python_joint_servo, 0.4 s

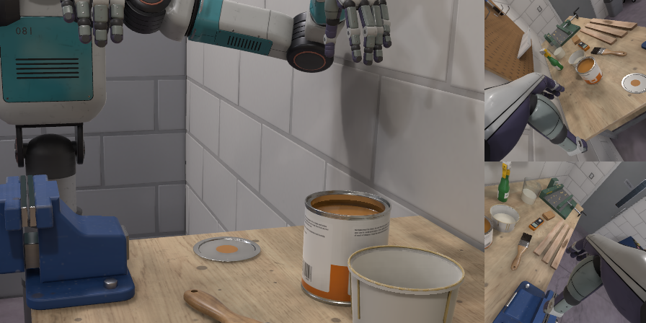R joints 97 8 -65 74 53 -98 56, 623 46 323, 0 0 -100, 100 0 0, 93, tips 15 -10 122, 21 103 119, 4 105 123, -13 105 119, -28 101 98. L joints 31 72 8 112 74 -96 18, 445 439 278, 0 0 -100, -100 0 0, 93, tips 15 10 122, 21 -103 119, 4 -105 123, -13 -106 119, -28 -102 98. Torso joints 443. Camera 1456 -49 379, -92 29 -24, 30 95 2
right.servo_j([1.685, 0.142, -1.128, 1.293, 0.928, -1.704, 0.977])
right.gripper.move(0.093)
right.move_thumb(0.015, -0.010, 0.122)
right.move_index(0.021, 0.103, 0.119)
right.move_middle(0.004, 0.105, 0.123)
right.move_ring(-0.013, 0.105, 0.119)
right.move_little(-0.028, 0.101, 0.098)
left.servo_j([0.535, 1.263, 0.147, 1.950, 1.283, -1.672, 0.319])
left.gripper.move(0.093)
left.move_thumb(0.015, 0.010, 0.122)
left.move_index(0.021, -0.103, 0.119)
left.move_middle(0.004, -0.105, 0.123)
left.move_ring(-0.013, -0.106, 0.119)
left.move_little(-0.028, -0.102, 0.098)
torso.move(0.443)

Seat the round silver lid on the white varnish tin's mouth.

right.servo_j([1.686, 0.141, -1.127, 1.289, 0.927, -1.703, 0.974])
left.servo_j([0.326, 1.112, 0.257, 2.074, 1.129, -1.508, 0.294])
left.gripper.move(0.074)
left.move_thumb(0.015, -0.004, 0.122)
left.move_index(0.021, -0.091, 0.123)
left.move_middle(0.004, -0.090, 0.123)
left.move_ring(-0.012, -0.092, 0.120)
left.move_little(-0.028, -0.092, 0.103)
